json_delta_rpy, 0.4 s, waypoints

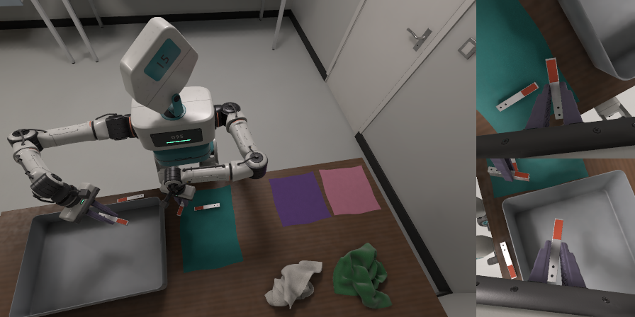R 407 -283 970, 19 38 -91, 90 -44 1, 18. L 353 -23 871, 0 0 -100, -42 -91 0, 18. Base. Camera 748 82 1888, -49 16 -86, 20 98 6

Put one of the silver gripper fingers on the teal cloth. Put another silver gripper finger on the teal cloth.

{"right": {"position": {"x": -0.1, "y": -0.1, "z": 0.2}, "grip": 0.07}, "left": {"position": {"x": 19.5, "y": 40.7, "z": 0.5}, "rotation": {"roll": 0.1, "pitch": 0.1, "yaw": -26.4}, "grip": 0.07}, "base": {"forward": -0.1, "left": 0.0, "turn_left": 0.0}}
